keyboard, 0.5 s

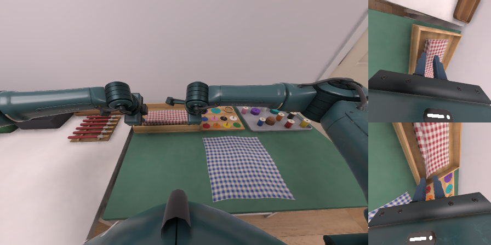R 33 340 425, -2 81 58, -4 -58 81, 18. L -183 338 419, -3 82 58, -3 -58 82, 18. Base. Camera 437, 0 66 75, 100 0 0

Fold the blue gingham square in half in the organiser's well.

R> d3 r3 s3 L> d3 r2 s3
